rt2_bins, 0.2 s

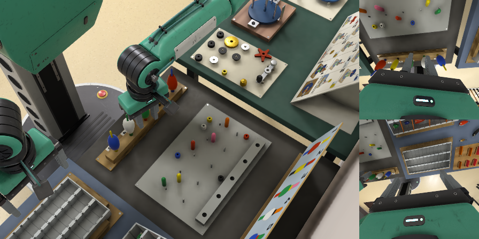R 452 -343 1063, 0 0 -100, 0 -100 0, 110. L 439 -35 892, 0 0 -100, -28 -96 0, 33. Base. Camera 858 -423 1797, -33 41 -85, 79 61 -2

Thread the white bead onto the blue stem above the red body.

0 128 128 128 128 128 128 0 145 153 115 129 127 101 179 128 128 128
